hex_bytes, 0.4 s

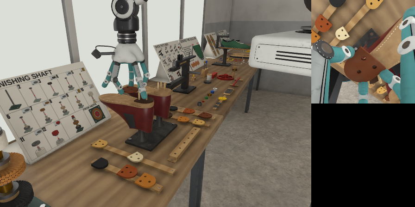R -92 227 714, -1 100 0, 63 1 78, 56, tips 0 -35 146, 93 -30 144, 22 30 146, -21 29 146, -97 -31 142. Camera 464, 0 37 93, 100 1 0

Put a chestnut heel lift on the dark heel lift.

734A758507F380983BBC980080080081C7F67F0800800800800800800800800800
